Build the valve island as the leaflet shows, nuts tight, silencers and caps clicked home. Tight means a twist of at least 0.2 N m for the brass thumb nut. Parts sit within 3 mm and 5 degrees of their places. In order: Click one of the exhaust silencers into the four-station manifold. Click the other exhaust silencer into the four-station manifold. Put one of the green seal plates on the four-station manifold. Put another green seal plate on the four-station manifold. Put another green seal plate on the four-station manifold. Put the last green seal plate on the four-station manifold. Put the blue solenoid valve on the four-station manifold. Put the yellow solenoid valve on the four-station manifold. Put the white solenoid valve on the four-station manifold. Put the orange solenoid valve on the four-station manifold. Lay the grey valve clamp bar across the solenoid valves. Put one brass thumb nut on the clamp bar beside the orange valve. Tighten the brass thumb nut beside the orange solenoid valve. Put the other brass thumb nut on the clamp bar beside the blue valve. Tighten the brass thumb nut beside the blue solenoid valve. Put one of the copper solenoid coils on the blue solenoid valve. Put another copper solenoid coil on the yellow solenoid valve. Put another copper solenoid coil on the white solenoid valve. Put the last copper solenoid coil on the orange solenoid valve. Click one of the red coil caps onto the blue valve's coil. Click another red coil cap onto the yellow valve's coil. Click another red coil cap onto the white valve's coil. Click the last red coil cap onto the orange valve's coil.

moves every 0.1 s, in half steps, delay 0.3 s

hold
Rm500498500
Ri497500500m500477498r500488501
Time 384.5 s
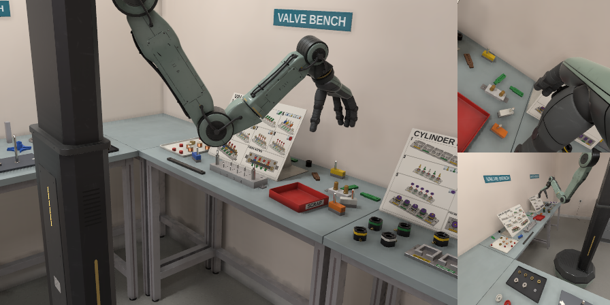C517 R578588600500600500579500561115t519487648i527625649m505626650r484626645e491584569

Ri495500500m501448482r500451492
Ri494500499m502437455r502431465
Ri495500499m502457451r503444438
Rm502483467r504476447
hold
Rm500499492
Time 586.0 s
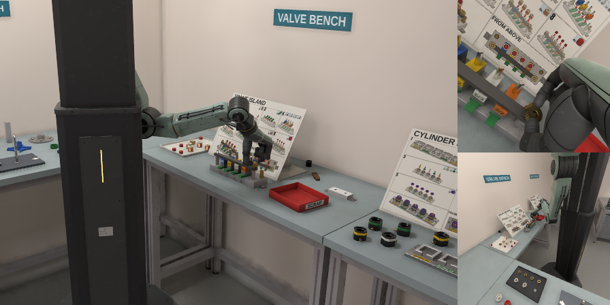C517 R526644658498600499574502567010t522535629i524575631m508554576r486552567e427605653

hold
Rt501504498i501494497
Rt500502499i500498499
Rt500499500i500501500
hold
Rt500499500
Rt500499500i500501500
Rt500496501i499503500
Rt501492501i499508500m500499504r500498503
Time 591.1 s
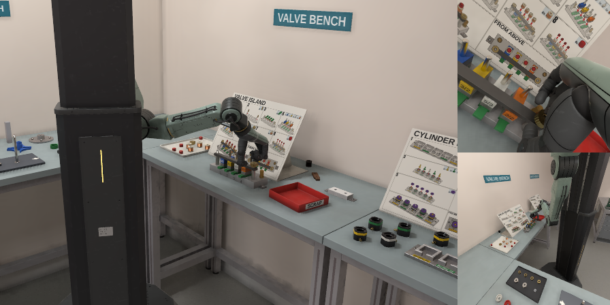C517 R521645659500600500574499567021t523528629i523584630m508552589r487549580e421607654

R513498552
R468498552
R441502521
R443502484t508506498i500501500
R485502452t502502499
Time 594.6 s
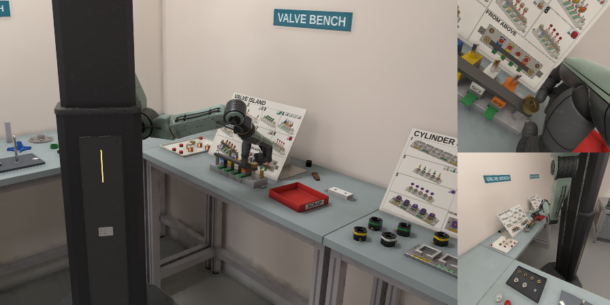C517 R529645655500600501574500567021t523528628i523585630m508552589r487549580e430604652

R443502484t508506497
R485502450t502502499
R527502443t499500500
R529500455
R509502476
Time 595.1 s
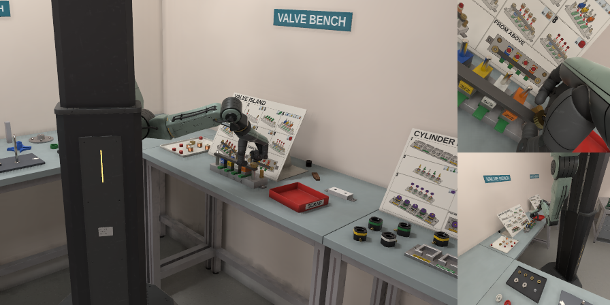C517 R521645659500600500574499567020t523529628i523584630m508552589r487549580e421607654

Ri500495498
Ri500497499
R501498506
R526500527i500496499
R541500548
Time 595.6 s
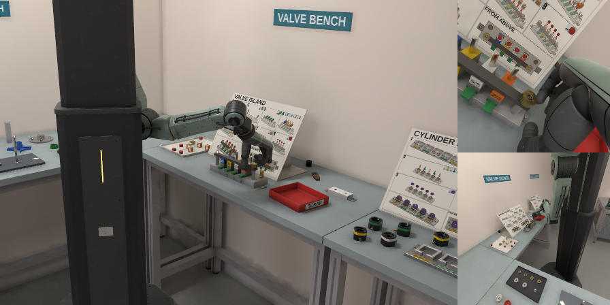C517 R526645652500600501575500567021t522529629i522585631m508552589r487549580e426605651

R513498559i500501500
R470498551
R443502521t507503498
R441504484i500501500
R484504452
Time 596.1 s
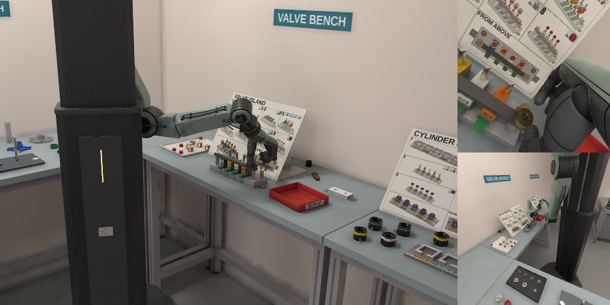C517 R530645659500600500575500567023t514526630i523583630m508552589r487549580e427605654

R530502449
R559500479t499500500
R558500520t499500501
R515498550
R468498552
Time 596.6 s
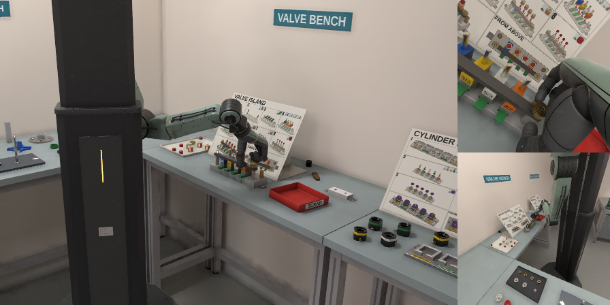C517 R526645655500600500574500567021t523529628i523587631m508552589r487549580e427605652

R441500521
R439502485t510505497
R484502452t505503498
R525502447t501500500
R531502481
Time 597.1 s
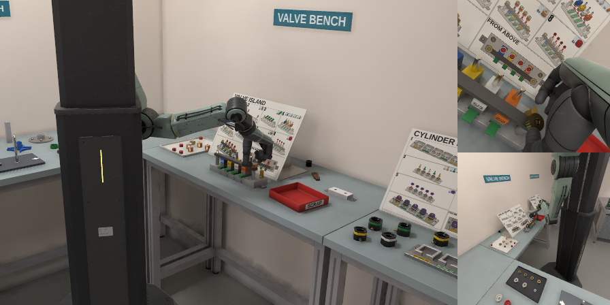C517 R523645661500600501574500567021t521528629i523584630m508552589r487549580e421607654

R516502519500500500500i499494499
R504500526500488500500
R497498513500474500500i500499500
R498498502500468498500i500501500
R502502498500468500500
